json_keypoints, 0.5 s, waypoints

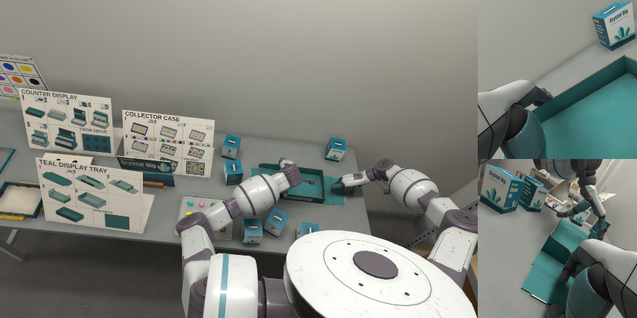R 669 -361 7, -5 16 -99, 3 99 16, 23, tips 24 28 137, 24 90 139, 8 54 91. L 695 -68 41, 2 -1 -100, -100 -1 -2, 119, tips 21 45 129, 32 -152 143, 6 -152 150. Base. Camera -90 224 1269, 58 -4 -81, 6 -99 9
{"right": {"points": [675.4, -380.1, 124.9, 668.2, -382.3, 3.2, 669.4, -339.8, 10.0], "thumb": [24.2, 28.4, 136.8], "index": [24.4, 89.8, 138.6], "middle": [8.4, 54.0, 91.1]}, "left": {"points": [692.6, -66.7, 161.4, 625.2, -68.9, 40.2, 764.2, -67.3, 42.6], "thumb": [21.1, 45.1, 129.5], "index": [32.2, -151.6, 143.0], "middle": [6.2, -152.0, 150.0]}, "base": [0.0, 0.0, 0.000]}

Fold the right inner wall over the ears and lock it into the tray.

{"right": {"points": [676.4, -379.0, 121.3, 668.8, -387.5, -1.3, 670.4, -332.7, 7.3], "thumb": [21.6, 17.9, 136.8], "index": [23.3, 94.1, 138.3], "middle": [8.3, 54.3, 93.3]}, "left": {"points": [690.7, -66.3, 149.8, 624.8, -67.9, 27.9, 763.7, -66.1, 31.9], "thumb": [21.6, 41.0, 133.6], "index": [32.2, -148.2, 145.1], "middle": [6.1, -152.1, 150.0]}, "base": [0.1, 0.0, 0.000]}
